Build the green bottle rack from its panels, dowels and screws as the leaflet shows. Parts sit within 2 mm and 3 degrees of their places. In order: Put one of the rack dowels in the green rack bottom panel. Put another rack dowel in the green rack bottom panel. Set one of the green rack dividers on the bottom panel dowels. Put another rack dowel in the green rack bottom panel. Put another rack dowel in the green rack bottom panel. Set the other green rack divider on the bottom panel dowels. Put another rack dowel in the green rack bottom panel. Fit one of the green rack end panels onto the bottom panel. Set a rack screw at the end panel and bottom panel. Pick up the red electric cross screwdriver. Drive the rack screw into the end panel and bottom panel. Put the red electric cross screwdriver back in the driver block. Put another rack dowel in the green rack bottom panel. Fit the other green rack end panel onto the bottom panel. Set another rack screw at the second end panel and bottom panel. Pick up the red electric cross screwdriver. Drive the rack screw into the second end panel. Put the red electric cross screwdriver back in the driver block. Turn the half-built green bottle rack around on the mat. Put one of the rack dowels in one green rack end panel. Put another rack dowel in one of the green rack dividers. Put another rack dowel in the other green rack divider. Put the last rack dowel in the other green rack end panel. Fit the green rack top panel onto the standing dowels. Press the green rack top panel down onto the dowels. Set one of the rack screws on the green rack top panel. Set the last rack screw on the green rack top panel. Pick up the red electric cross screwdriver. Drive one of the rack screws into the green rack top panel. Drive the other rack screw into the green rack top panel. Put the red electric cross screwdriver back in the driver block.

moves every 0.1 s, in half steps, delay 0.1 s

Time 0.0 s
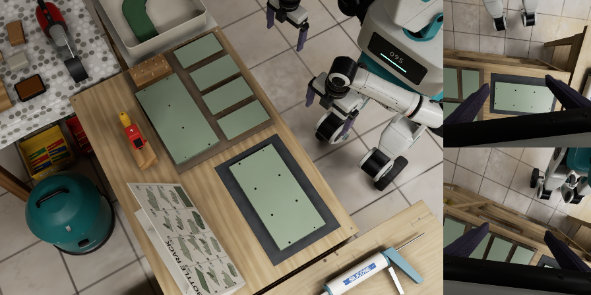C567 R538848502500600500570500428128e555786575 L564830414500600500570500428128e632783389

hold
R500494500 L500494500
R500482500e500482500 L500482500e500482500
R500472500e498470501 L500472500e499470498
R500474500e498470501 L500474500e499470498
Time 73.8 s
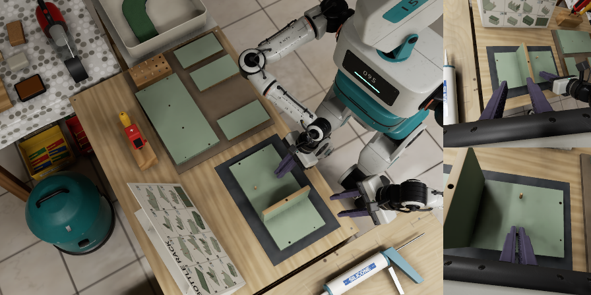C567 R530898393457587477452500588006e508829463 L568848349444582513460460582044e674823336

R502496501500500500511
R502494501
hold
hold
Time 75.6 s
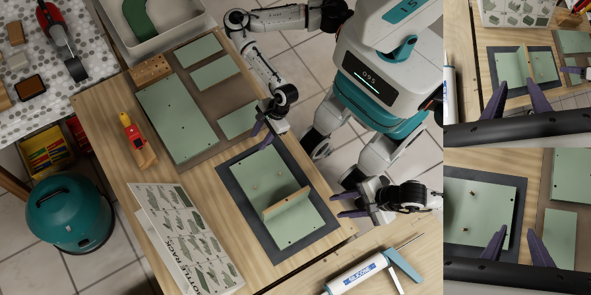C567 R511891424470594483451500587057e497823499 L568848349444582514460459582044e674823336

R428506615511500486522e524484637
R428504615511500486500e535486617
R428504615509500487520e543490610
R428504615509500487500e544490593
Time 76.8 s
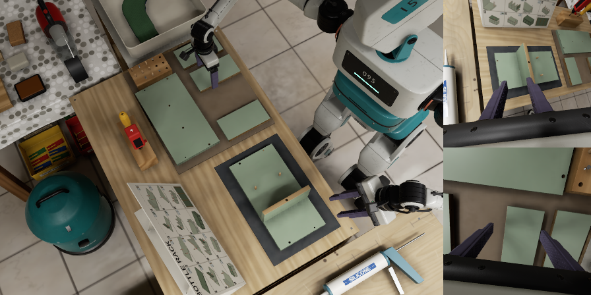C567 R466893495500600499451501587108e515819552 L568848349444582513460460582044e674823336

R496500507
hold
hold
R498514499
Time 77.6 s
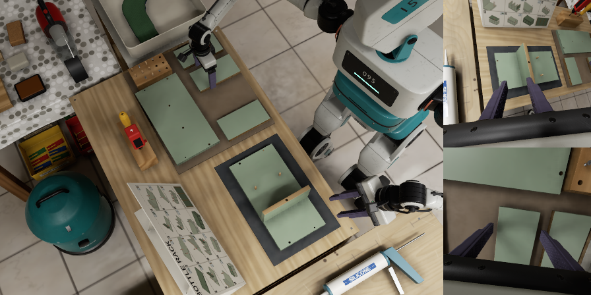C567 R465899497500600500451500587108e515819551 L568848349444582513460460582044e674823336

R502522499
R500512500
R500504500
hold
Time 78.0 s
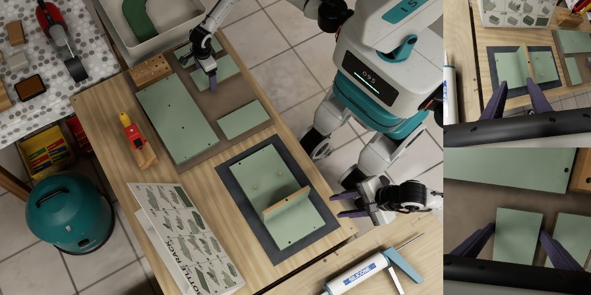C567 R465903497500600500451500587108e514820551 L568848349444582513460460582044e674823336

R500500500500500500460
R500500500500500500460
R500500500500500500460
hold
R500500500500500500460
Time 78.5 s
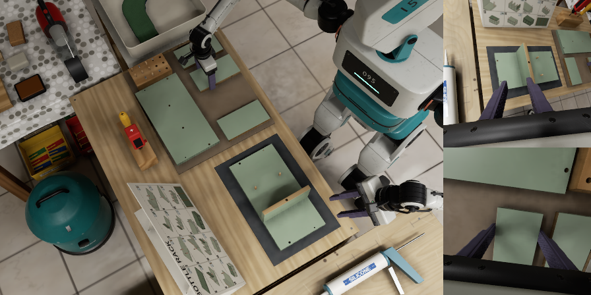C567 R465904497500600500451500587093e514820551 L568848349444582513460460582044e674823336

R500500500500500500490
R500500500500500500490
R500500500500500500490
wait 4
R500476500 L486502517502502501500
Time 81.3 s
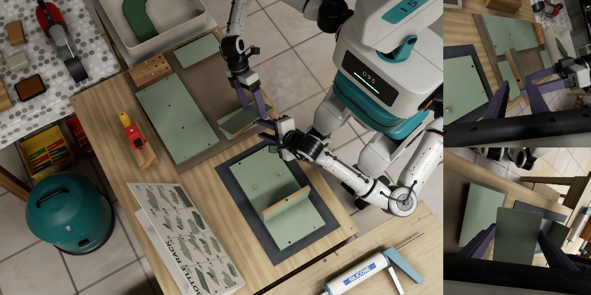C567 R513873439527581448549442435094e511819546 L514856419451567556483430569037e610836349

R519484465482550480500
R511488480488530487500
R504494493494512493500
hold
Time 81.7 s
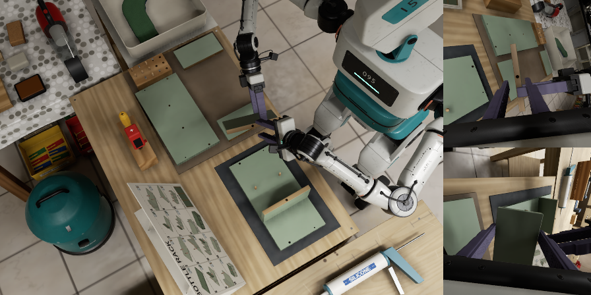C567 R516870433517571431518429432094e516819553 L514856419451567556483430569037e610836349

hold
hold
L489514514
L479528527
L469538536
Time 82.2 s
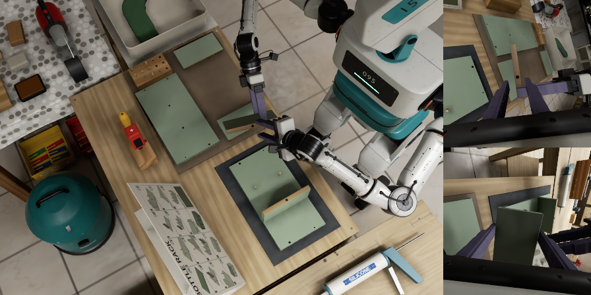C567 R516870433518571431517429432094e516819553 L513857420451567556483430569037e609836350

L467542537498500501500
L472538533
L478528525
L489516512
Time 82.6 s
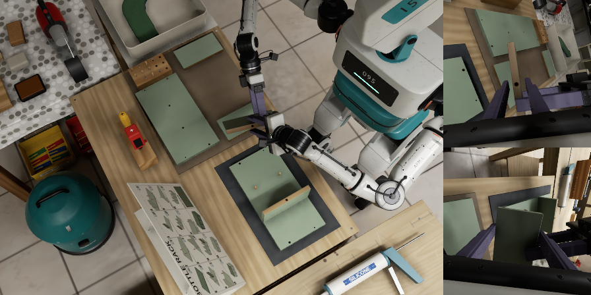C567 R516870433517571431517429432094e516819553 L506866428451567556483430569037e603839356

hold
hold
L500498500500500500463
hold
L500500500
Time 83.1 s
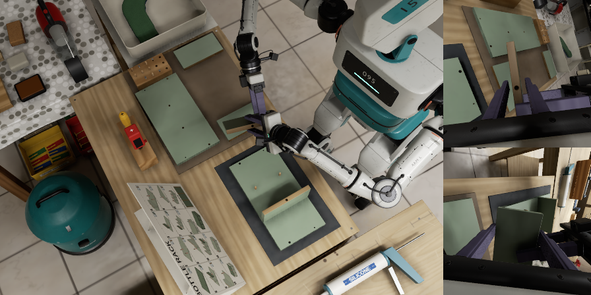C567 R516870433518571431517429432094e516819553 L505868430451567555483430569037e602840357

hold
hold
hold
hold
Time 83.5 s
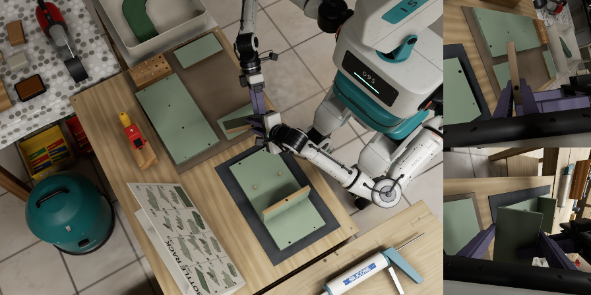C567 R516870433518570431517429432094e516819553 L505868430451567556483430569016e602840357

hold
R500500500500502500516
hold
hold
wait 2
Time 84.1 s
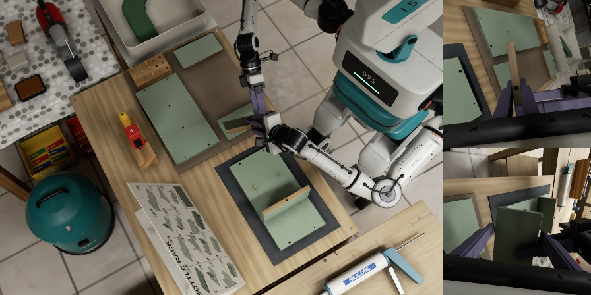C567 R516870433517570431517429432110e517819553 L505868429451567555483430570016e602840357

hold
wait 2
R496482516
R487468535502496501500
R462470555507476510500
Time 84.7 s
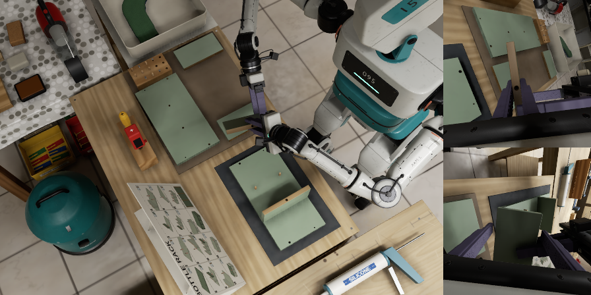C567 R516869434517570431517429432110e518819555 L505868430451567555483430569016e602840357

R435482569514454519490 L501500496499500498500
R413502574518436526500 L506506484491496497500
R405524572522420533470 L514512469481492493500
R398532570525414536500e440496424 L524520449469490486500e502484493
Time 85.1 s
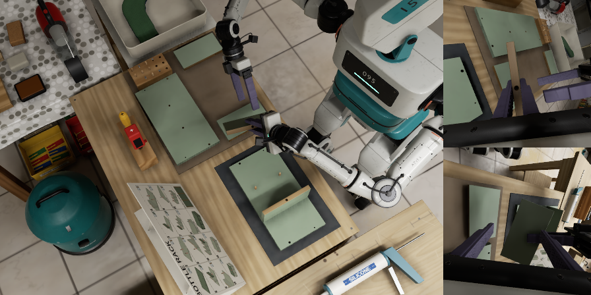C567 R503865448527579444546439436099e517818553 L505868428451569553481433571016e602839357

R391534570525414536481e445492420 L531526428458486483500e496440487
R388532571525414536500e454492422 L536528418450482479500e492420488
R386532573528414538480e465492431 L542526410448480478500
R384530572526412538500 L540526417450482479500
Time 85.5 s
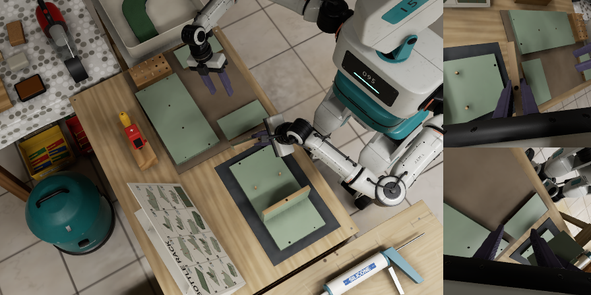C567 R480871463529593478590466474061e505817537 L512874414456587524466460585016e601828354

R381528571526412538480 L536520425453484481500
R379528569526414538500 L527514442464488486500
R376528566526414538500 L518508463478492490500
R375526564526412538500 L509504483490496495500
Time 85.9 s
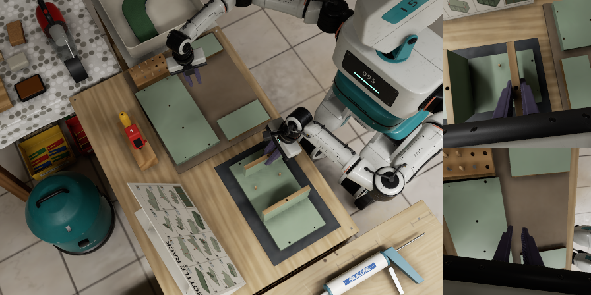C567 R454877478506600508594492533020e501816527 L519878398468594488452495588016e598819357

R375522562526412538500e510502518
R379520557524416539500e512502532
R390518550521424535500
R415514538518440526500 L500498500
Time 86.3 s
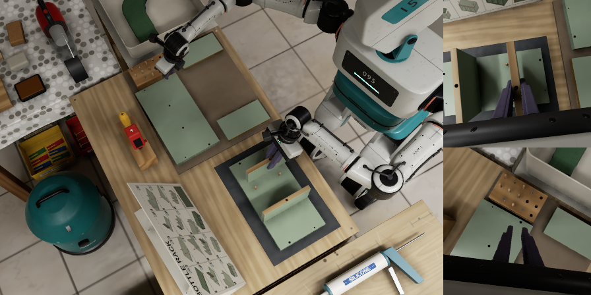C567 R427883491470594518556502582020e502817530 L521879396471594483451500587016e597818358

R443510525512460519500
R472506510505478511500
hold
hold
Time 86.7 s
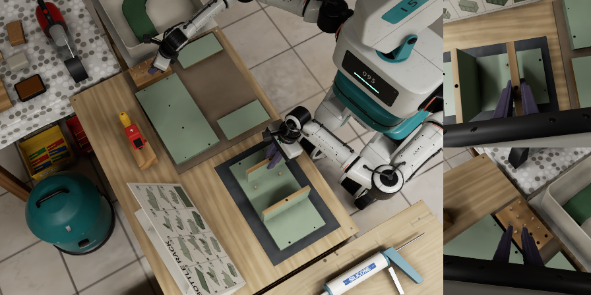C567 R414885497453587513527500596020e504819535 L521879395471594484451500587016e597818357

R500500500
L499500498
L499502482
L498504465
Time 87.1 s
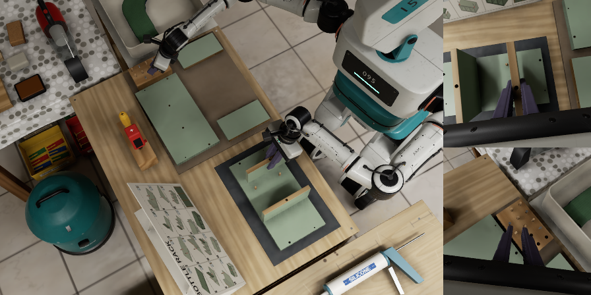C567 R414885497452587513527500596020e504819535 L520879395471594484451500587016e597818357

L496508459
L496512464
L498512478498500501500
L500512492
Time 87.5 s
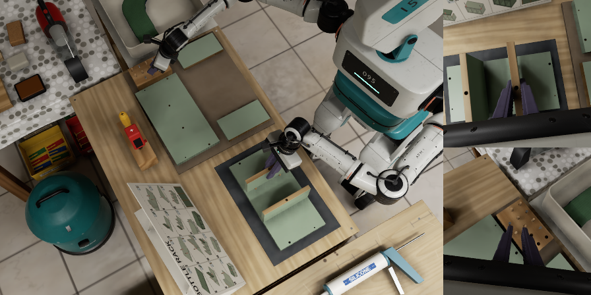C567 R414885497452587513527500596020e504819535 L520881387471594484451500587016e600820354

L500516500
L498520501
L498520501
L499524498
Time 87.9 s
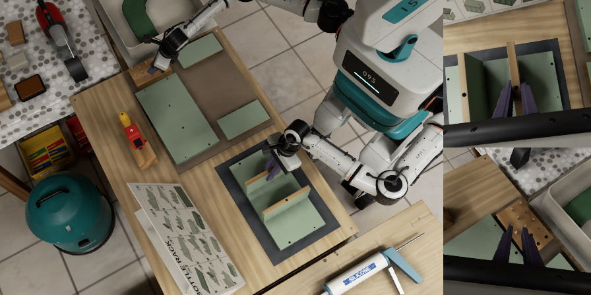C567 R414885497452587513527500596020e504819535 L520884387470594483451500587016e601821354

L499524498
hold
hold
L497532497501500498500
L497542497
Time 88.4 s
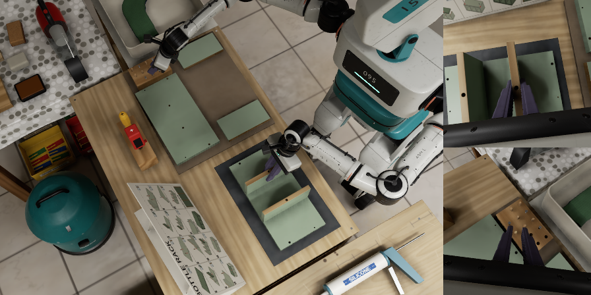C567 R414885497452587513527500596020e504819535 L520884387470594483451500587016e600822354

R498502499502500499500 L497550497
L496556495
L496554495
hold
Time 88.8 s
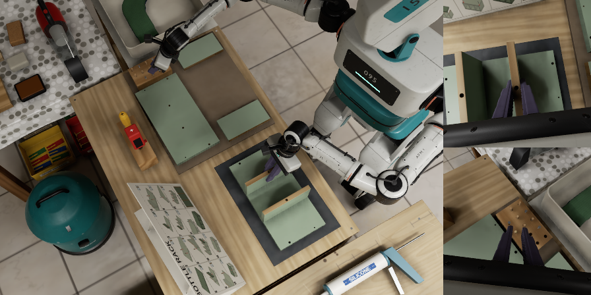C567 R415884497452587513527500596020e504819535 L520886387470594483451500587016e600823355

R495506497500500500500
hold
hold
L498526499
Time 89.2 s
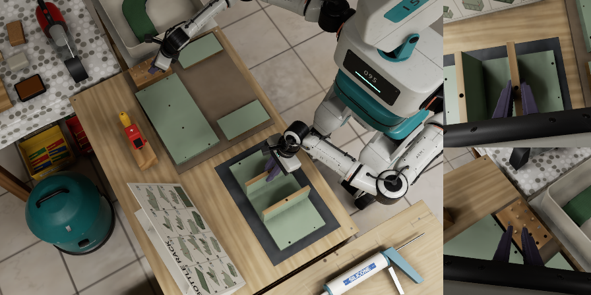C567 R415884497451586513527500596020e504819535 L520886387470594483451500587016e600823355

L500506500500500500514
L500502500
L500500500
hold
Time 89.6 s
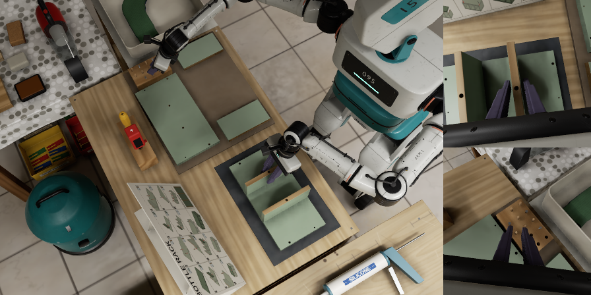C567 R414885497452587513527500596020e504819535 L519886387470594483451500587030e601823354

hold
hold
L500476500
L500450500500500500506
L502428499502494499500
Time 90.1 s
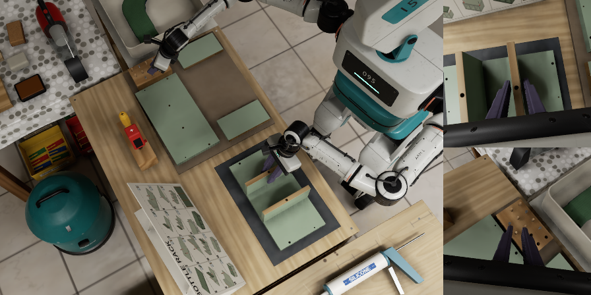C567 R414885497452587513527500596020e504819535 L519884387470594483451500587030e601822354

L502422499504482499532e492452509
L502452499513446496500
L504490499521410494540
L504508499525394493525
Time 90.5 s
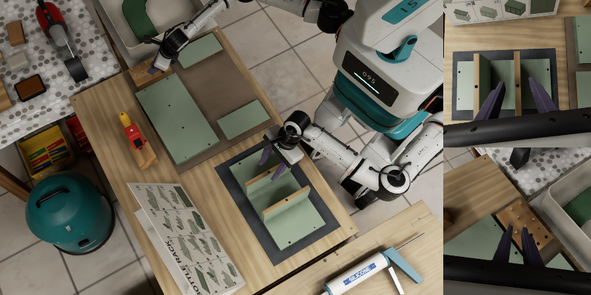C567 R414885497452587513527500596020e504819535 L520870386475595483435496576062e599814356

L504510501525392493525
L505510503525392493500
L503508503525394493500e487510519
L501506504521408494500e495508510
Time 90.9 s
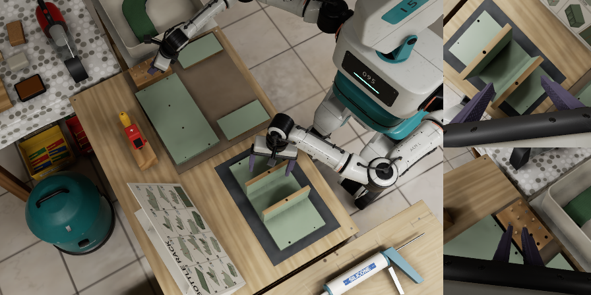C567 R414885497452587513527500596020e504819535 L521871387493599489400494503108e593817363

L501506502515428495500
L501516502510460497500
L500526500
L500518500
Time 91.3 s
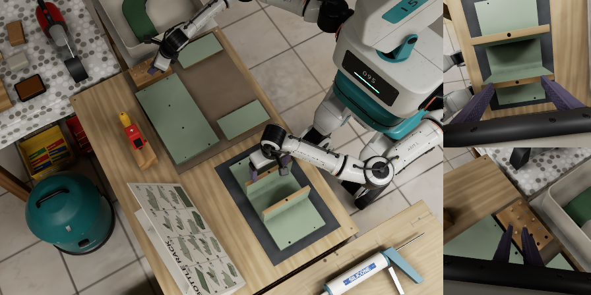C567 R414885497452587513527500596020e504819535 L521873387500600500413500451108e591819365

L500506500
hold
hold
L499520498
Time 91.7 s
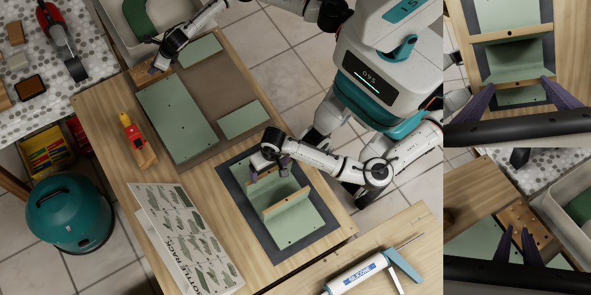C567 R414885497452587513527500596020e504819535 L521876387500600500413500451108e592820364

L500536500
L502544501505500488500
L505548503511500480500
L509548503511500480500
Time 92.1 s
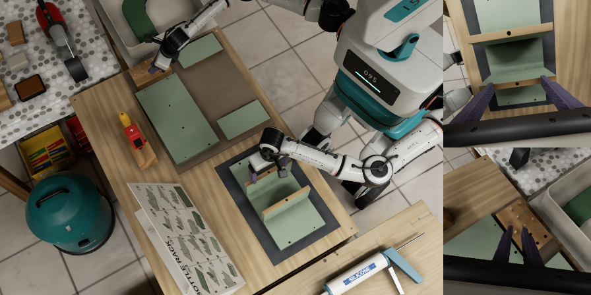C567 R415884497451586513527500596020e504819535 L521876387502600501413502451107e590820366

L509550503508500485500
L507550502503500495500
L504550499497500505500
L497548497493500511500e518520478
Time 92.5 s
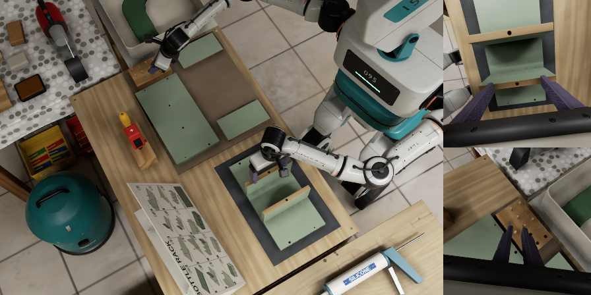C567 R415884497452586513527500596020e504819535 L521876387499600500413499450107e591821365

L494548493489500518500e526518469
L492548494491500517500e525522472
L492552494e514524483
L494554495498500501500e500526500
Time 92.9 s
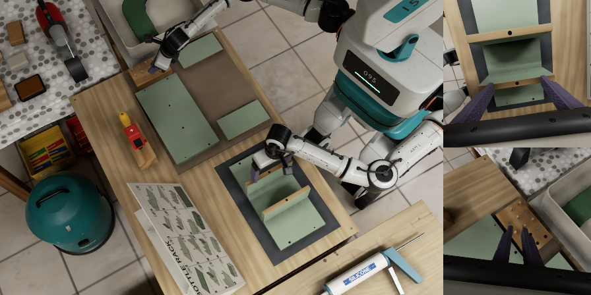C567 R415884497452586513527500596020e504819535 L521876388495600498413495450107e593820362

L499552496503500491500
L501548498506500486500
L507546502511500480500
L509548503511500480500
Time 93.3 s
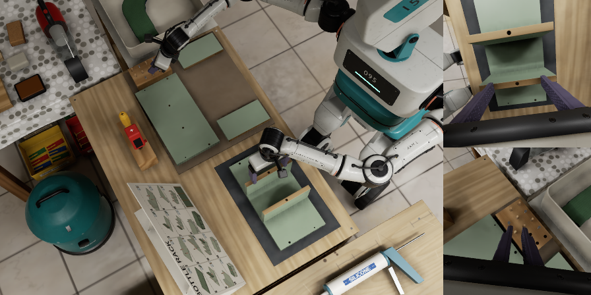C567 R415884497451586513527500596020e504819535 L521876387502600501413503451107e591820366

L509550503508500485500
L506550500503500495500
L504550499497500505500
L499548496493500511500
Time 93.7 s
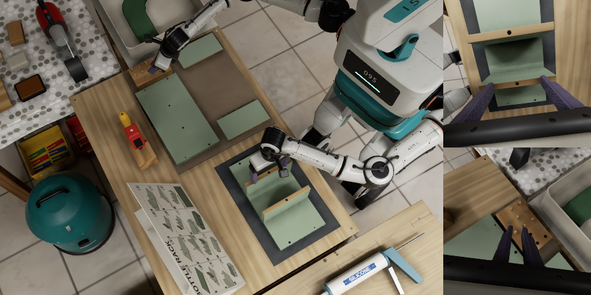C567 R415884497452586513527500596020e504819535 L521877388500600500413500450107e591820365

L494546493489500518500
L492548494491500517500
L497504497501500498500
hold
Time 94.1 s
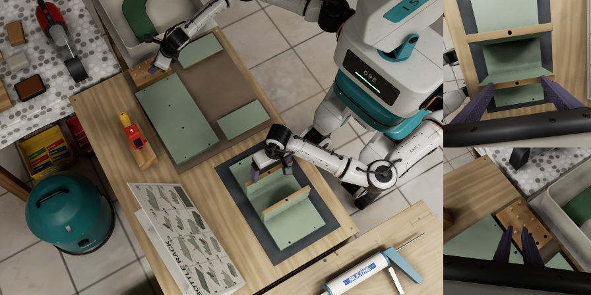C567 R415884497452586513527500596020e504819535 L521876388496600498413496450107e593821362

hold
hold
hold
L496522501500500500500
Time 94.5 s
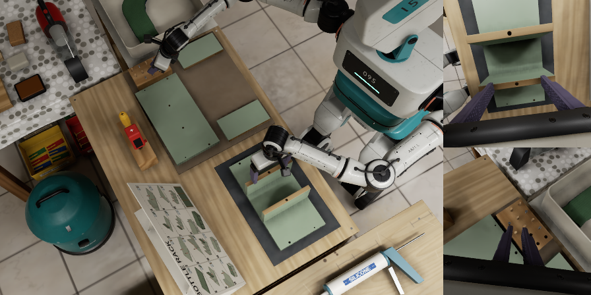C567 R414884497452587513527500596020e504819535 L521876387497600498413497450108e593821363

L498538501503502495500
L501546502508502485500
L503550503513500480500
L507550504511500480500
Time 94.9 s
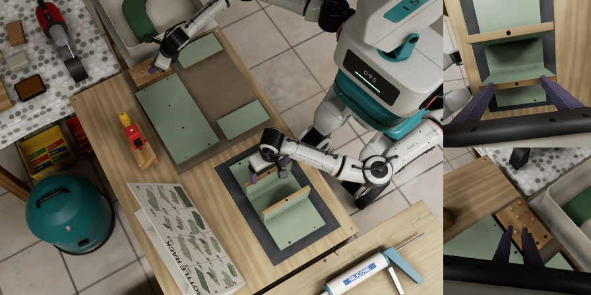C567 R415884497451586513527500596020e504819535 L521877387502600501413502451107e591821366

L507552504508500485500
L505552503503502495500
L502552499497502505500
L495550497492502515500
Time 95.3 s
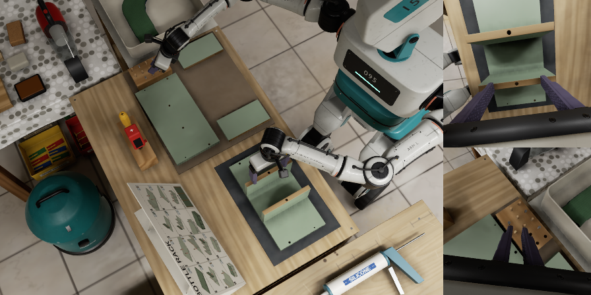C567 R415884497452586513527500596020e504819535 L521877387500600500413500450107e591821365

L493550496486502523500
L490552495487502520500
L490556495493500512500
L494558495500500500500
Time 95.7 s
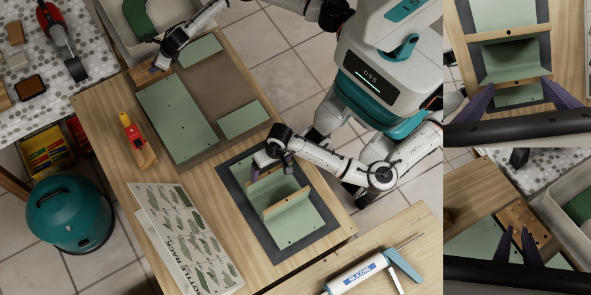C567 R415884497451586513527500596020e504819535 L521876388493600497413493451107e594822362

L497558497505498490500
L501552498506498484500
L506550500509500481500
L507550502513500480500
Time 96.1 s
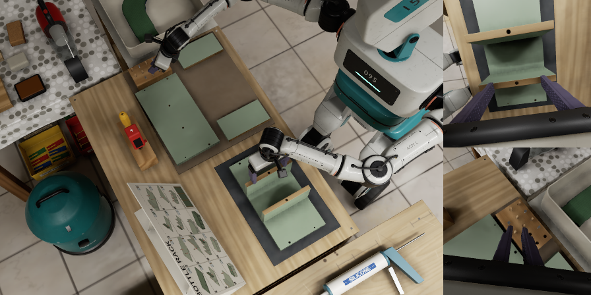C567 R415884497451586513527500596020e504819535 L521877388502600501413502451107e590821366

L509552502508500485500
L506554498501500498500e509520489
L501552496498500507500
L496550495493500512500
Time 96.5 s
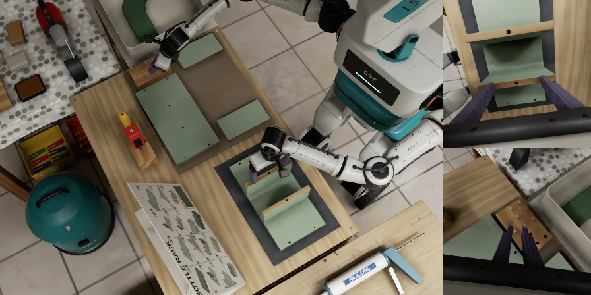C567 R415884497452586513527500596020e504819535 L521877388499600500413499451108e591821365

L494550493486500523500
L492552494487500520500
hold
L496558493498500501500
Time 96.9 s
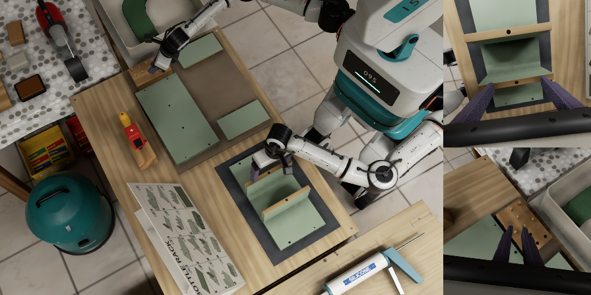C567 R415884497451586513527500596020e504819535 L521876388493600497413493451107e594821362

L499558496505500490500
L503552497508500483500
L506550498509500481500
L508550500511500480500
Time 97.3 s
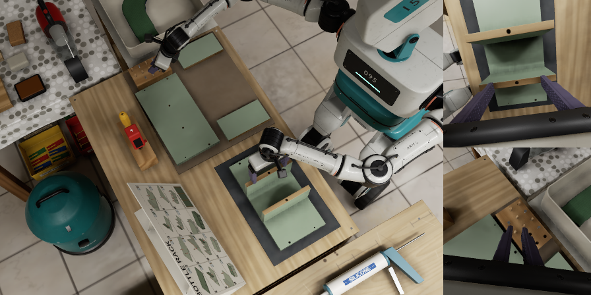C567 R415884497451586513527500596020e504819535 L521877388502600501413502451107e590821366

L508550500508500485500
L506540500504500493500
L506528498501500498500
L503516497501500498500
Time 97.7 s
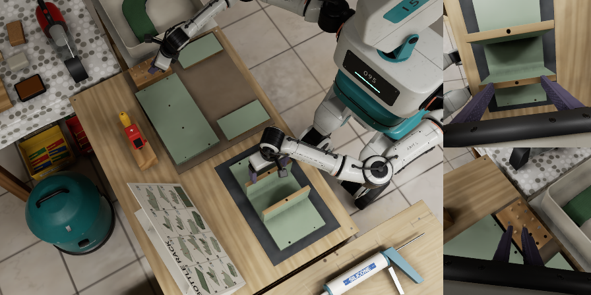C567 R415884497452586513527500596020e504819535 L521877388500600500413500451107e591821365

L501508496499500502500
hold
hold
hold
